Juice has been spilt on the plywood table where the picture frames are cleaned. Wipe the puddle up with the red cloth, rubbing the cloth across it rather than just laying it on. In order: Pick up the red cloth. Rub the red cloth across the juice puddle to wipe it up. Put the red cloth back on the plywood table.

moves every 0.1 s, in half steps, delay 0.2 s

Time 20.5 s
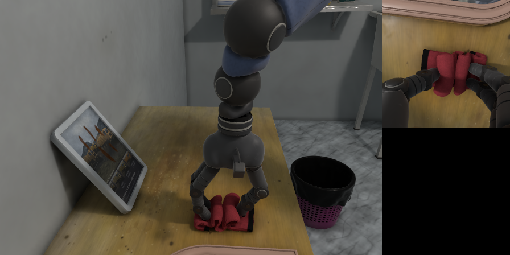C526 R518608373498600500400498505048t500479677i515549678m485549678e605468415

Rt500505500
Rt500505500
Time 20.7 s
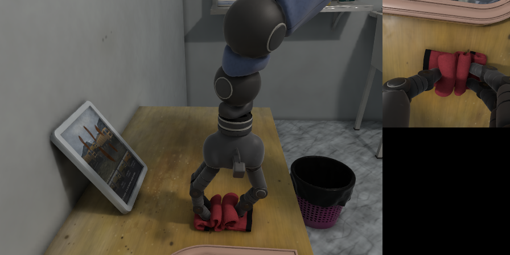C526 R518608373498600500400498505045t500482677i515549678m485549678e605468415

Rt500505500
Rt500505500
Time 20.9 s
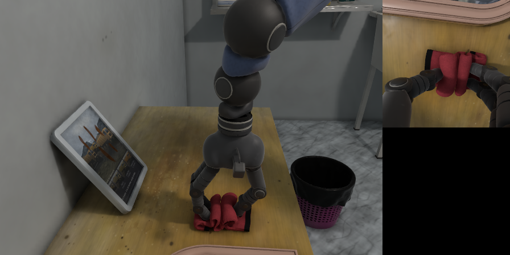C526 R518608373498600500400498505042t500485677i515549678m485549678e605468415

Rt500505500
Rt500506500
